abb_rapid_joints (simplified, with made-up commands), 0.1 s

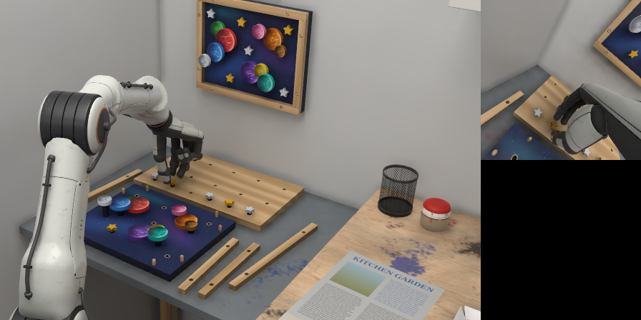R joints -24 24 87 -31 42 22, 715 264 65, -1 -1 -100, 100 8 -1, 22, tips 21 45 177, 33 88 178, 8 89 178, -14 57 93, -30 55 85. Torso joints 340. Base. Camera -470 -688 886, 75 47 -46, 55 -84 3
MoveAbsJ [-24.0,23.6,87.4,-30.9,41.8,21.5], v10, fine, tool0;
g_MoveTo 22.2;
Set_thumb [21.4,44.8,176.7];
Set_index [33.3,87.9,178.2];
Set_middle [8.4,88.7,177.6];
Set_ring [-13.8,56.7,93.4];
Set_little [-30.1,55.2,84.9];
Set_torso [340.3];
Set_base [0.0,0.0,0.0];

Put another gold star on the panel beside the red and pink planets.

MoveAbsJ [-24.1,24.7,87.6,-31.4,40.1,23.1], v100, fine, tool0;
g_MoveTo 21.7;
Set_thumb [21.4,45.3,176.7];
Set_index [33.3,87.8,178.2];
Set_middle [8.9,87.8,177.6];
Set_ring [-13.8,56.7,93.3];
Set_little [-30.4,55.1,84.0];
Set_base [0.0,0.1,0.0];
